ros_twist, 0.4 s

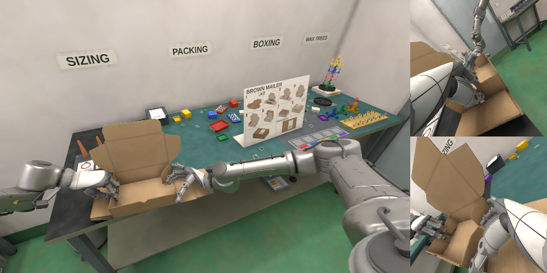R 619 -85 856, -1 96 -26, 99 -3 -14, 104, tips 6 -35 120, 25 144 111, 7 86 135, -7 85 131. L 640 118 862, -2 -31 -95, 7 95 -31, 0, tips 18 -46 133, 28 -58 136, 5 -48 131, -11 -44 65. Base. Head -23 37. Camera 133 -35 1447, 74 -31 -60, -39 -92 0

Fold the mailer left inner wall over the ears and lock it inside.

right_twist: {linear: {x: 0.000, y: 0.000, z: 0.000}, angular: {x: 0.00, y: 0.00, z: 0.00}}
right_gripper: {position: 0.104}
right_thumb: {thumb_x: 0.000, thumb_y: 0.000, thumb_z: 0.000}
right_index: {index_x: 0.000, index_y: 0.000, index_z: 0.000}
right_middle: {middle_x: 0.000, middle_y: 0.000, middle_z: 0.000}
right_ring: {ring_x: 0.000, ring_y: 0.000, ring_z: 0.000}
left_twist: {linear: {x: 0.000, y: 0.000, z: 0.000}, angular: {x: 0.00, y: 0.00, z: 0.00}}
left_gripper: {position: 0.000}
left_thumb: {thumb_x: 0.002, thumb_y: -0.013, thumb_z: -0.009}
left_index: {index_x: -0.005, index_y: 0.014, index_z: -0.008}
left_middle: {middle_x: -0.002, middle_y: 0.005, middle_z: -0.004}
left_ring: {ring_x: 0.000, ring_y: -0.003, ring_z: -0.007}
cmd_vel: {linear: {x: 0.000, y: 0.000}, angular: {z: 0.000}}
head: {pan: 0.00, tilt: 0.00}
